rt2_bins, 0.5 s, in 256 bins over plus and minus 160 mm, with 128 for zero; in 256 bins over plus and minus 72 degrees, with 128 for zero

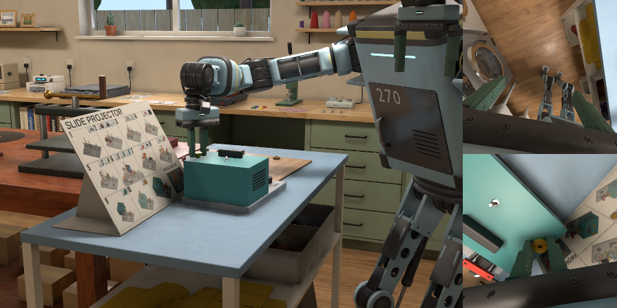R 596 -240 942, 1 0 -100, 100 10 1, 23. L 333 313 1198, 0 0 -100, 15 -99 0, 110. Base. Camera 1175 1206 1282, -42 -88 -22, -90 43 0

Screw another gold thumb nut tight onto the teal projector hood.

0 129 128 128 129 129 46 252 128 128 128 128 128 128 0 128 128 128
